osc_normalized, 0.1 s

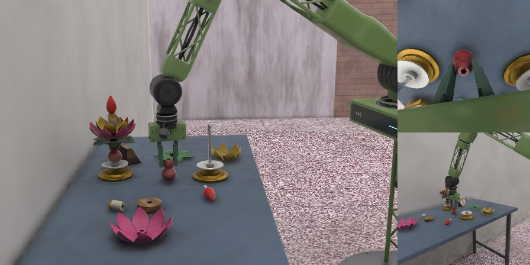R 877 -17 811, 0 0 -100, 100 -5 0, 34. Base. Camera 1171 1495 1333, -24 -93 -26, -97 26 -2

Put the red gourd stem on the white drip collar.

[-0.013, 0.000, 0.096, 0.000, -0.001, -0.107, 0.45, 0.000, 0.000, 0.000]
